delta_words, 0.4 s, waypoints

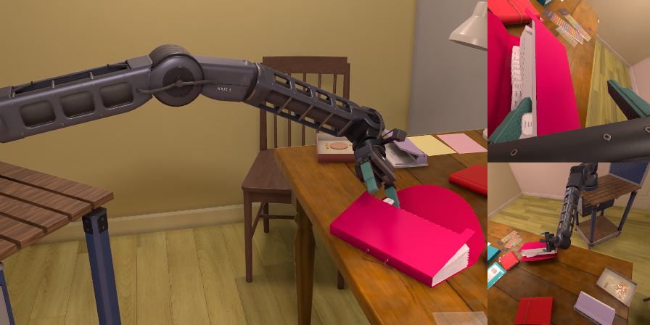R 294 590 1191, 6 47 -88, -57 -71 -41, 110. Camera 689, -1 38 92, 100 4 0

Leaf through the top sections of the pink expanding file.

R right 3 down 7 near 25 tipnear 5 cw 1 tipleft 9
